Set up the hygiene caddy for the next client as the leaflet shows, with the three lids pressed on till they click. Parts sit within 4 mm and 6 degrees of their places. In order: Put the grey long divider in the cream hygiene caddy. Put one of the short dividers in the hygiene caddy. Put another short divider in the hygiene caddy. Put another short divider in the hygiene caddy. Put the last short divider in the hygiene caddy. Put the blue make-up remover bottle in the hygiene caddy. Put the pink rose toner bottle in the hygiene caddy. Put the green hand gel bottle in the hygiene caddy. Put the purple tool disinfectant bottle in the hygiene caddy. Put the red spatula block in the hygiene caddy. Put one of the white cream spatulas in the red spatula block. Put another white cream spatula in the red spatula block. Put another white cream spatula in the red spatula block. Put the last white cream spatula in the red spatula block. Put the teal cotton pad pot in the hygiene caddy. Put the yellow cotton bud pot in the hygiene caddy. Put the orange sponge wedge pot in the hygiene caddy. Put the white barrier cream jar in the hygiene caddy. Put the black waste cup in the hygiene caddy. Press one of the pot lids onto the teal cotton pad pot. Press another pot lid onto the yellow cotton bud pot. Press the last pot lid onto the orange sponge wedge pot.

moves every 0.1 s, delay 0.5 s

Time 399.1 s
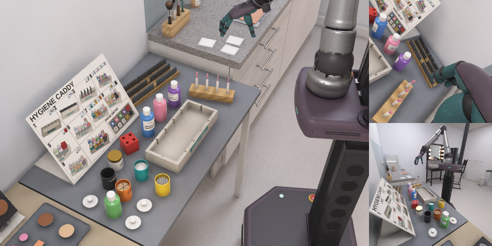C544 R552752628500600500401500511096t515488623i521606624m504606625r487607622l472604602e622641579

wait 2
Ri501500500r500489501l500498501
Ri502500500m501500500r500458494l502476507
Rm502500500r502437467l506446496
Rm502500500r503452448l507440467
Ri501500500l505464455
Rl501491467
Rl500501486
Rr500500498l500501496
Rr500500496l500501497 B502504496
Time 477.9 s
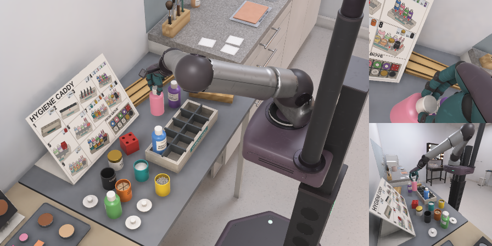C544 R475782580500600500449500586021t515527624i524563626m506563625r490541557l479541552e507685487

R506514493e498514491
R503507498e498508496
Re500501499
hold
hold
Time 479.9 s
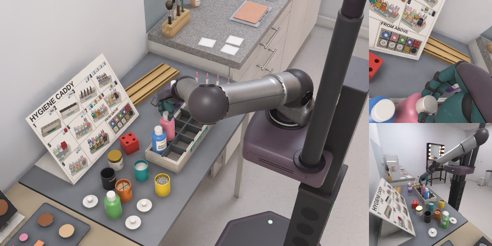C544 R484794560499600500449500586021t515527624i524562626m506563625r490543556l478542550e515694466

R501506500
R501506500
R501505501
R501505501
R501505501
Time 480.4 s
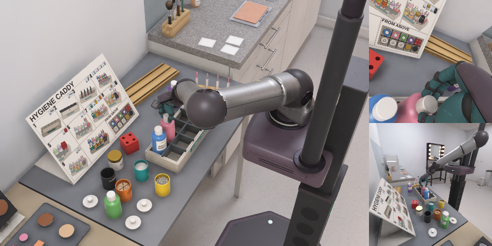C544 R484796560499600500449500586021t515527624i524562626m506563625r490543556l478542550e514697465

R502506500
R502506500
R502506500
R501504500
hold
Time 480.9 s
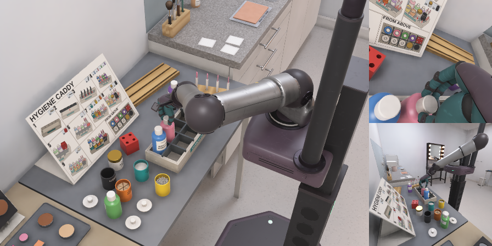C544 R484799560499600500449500586021t515527624i524562626m506563625r490543556l478542550e513701465

hold
Rt501510498i499494498m500496498
Rt500503499i500498499m500499499
R501499500t500499500i500501500m500501500
R501497500t500499500i500501500
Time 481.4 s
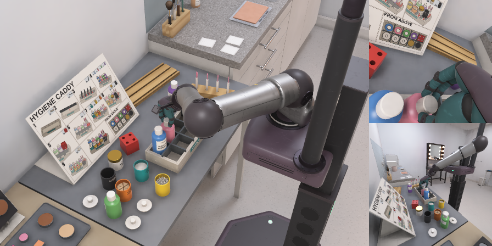C544 R484801560499600500449500586021t515527624i524563625m506563625r490543556l478542550e513703464

R502489500t500497500i500503500m500503500
R501480500500499501500t500496500i500506500m500506500
R498471494500495501500t500492500i500511500m500510500r500499502l500499501
R492466485500491500500t501496500i499508500m500507500r500498506l501498505
R484467471500487500500r500499504l501497505
R477470459500484500500r500497504l501499505
R472477450500483500500r500498504l500500504
R469482445500483500500l500500504
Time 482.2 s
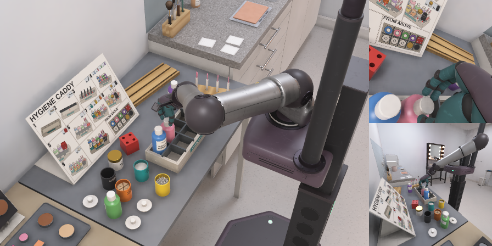C544 R484796560499600500448499585034t514521624i524570626m506571625r490543556l478542551e514698464

R467488443500484500500l500500502
R466493443500485500500r500501501
R466497443500485500500r500501501
R466501442500486500500r500501501e513498490
R466504442500486500500e511506486
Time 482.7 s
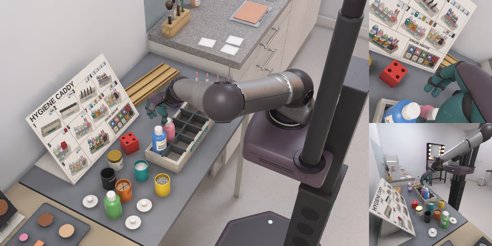C544 R474785543499600500431500572040t515519624i523574626m506574625r490539564l478539558e526684459

R467506442500487500500r500500501e508514484
R468509442500488500500e507520482
R470511442499489500500e506524481
R471516442500488500500e503525483
R472519445500487500500e498524488
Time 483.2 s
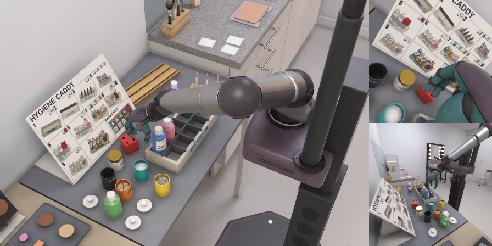C544 R461784521500600500418500558040t515519624i523574626m506574625r490540565l478539559e533679457

R475523452500486501500e492520495
R480525462499486501500e488515501
R487525475499488501500e486510506
R493522486499491500500e487507507
R497514494e491504505
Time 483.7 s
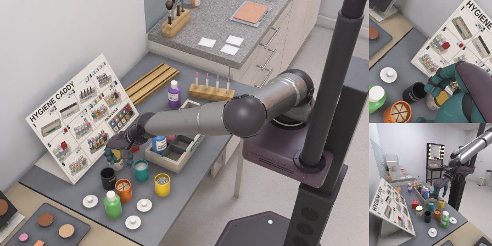C544 R447789497500600500409500542040t515519624i523574626m506574625r490540566l478539559e536687449

R500506498
hold
R501499501500500501500
hold
hold
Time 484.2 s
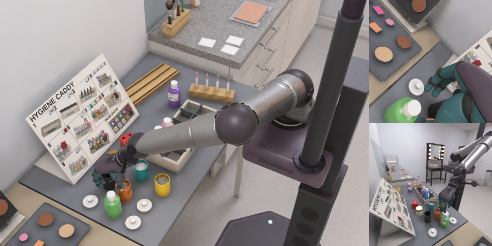C544 R440799484500600500403500526040t515519624i523574626m506574625r490540566l478539559e531694450

hold
R502508500
R502517500
R502524500
R501523501
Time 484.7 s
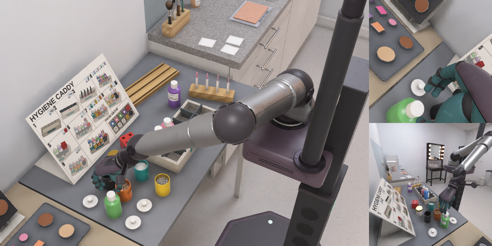C544 R440800483500600500403500525040t515519624i523574626m506574625r490540566l478539559e530694450

R501519501
R502514501
R502508501500500500500
hold
R501501501
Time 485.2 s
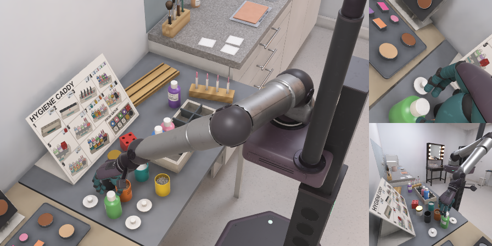C544 R440806483500600500403500525040t515519624i523574626m506574625r490540566l478539559e528697450

Rt500504500i500495500m500495500
hold
Rt500504500i500494500m500495500
Rt500503500i500494500m500495500
Rt500503500i500494500m500495500
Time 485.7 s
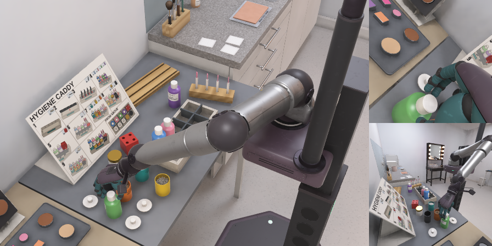C544 R440810483500600500403500525040t515519624i523574626m506574625r490540566l478539559e527700450

Rt500503500i500494500m500495500
Rt500503500i500499500m500495500
Rt499499500m500495500
Rt500502500i500497499m500499500
Rt500508498i500494498m500498498r500500498l501500499
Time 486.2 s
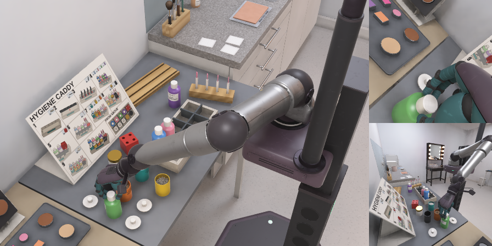C544 R440810483500600500403500525027t515524624i523566626m506567625r490540566l478539559e527700450

R502498500t500509498r500500497l501500497
R502490500t501509498i499495499m500497498r500500497
R502479501t501509498i499494499m500496499r500500497l500500497e506485501
R502463502t501510498r500500497e510475502
R503450506r500500497l500501498e515469502
R507443515t502512497i498493498m500495498r500500497l501501498e517463505
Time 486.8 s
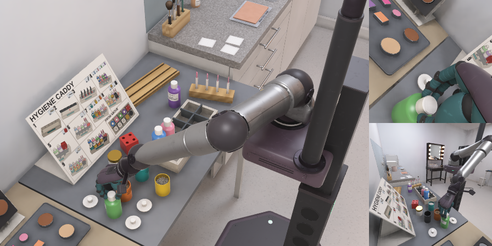C544 R440810483500600500403500525022t515526624i524563625m506563625r490540565l479539559e527700450

R512443526500501500500t502513497m499494498l500501498
R517448537500502500500i498492497m499494497r500501497l500501498
R520453546l500501498
R523459552500502500500e507462523
R526464554500502500500m500495498r499501499e506466524
